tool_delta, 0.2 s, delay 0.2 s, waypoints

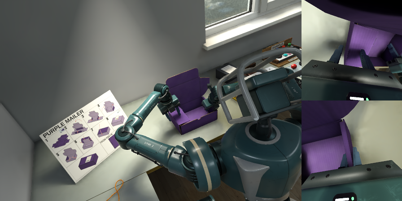R 183 876 957, -17 88 44, 93 0 37, 9. L -23 811 864, 20 98 8, 91 -21 35, 52. Base. Camera 1698, -12 61 78, 98 19 0

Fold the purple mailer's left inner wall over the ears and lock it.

R497501509499502500497 L502516510500500500500 B500500500
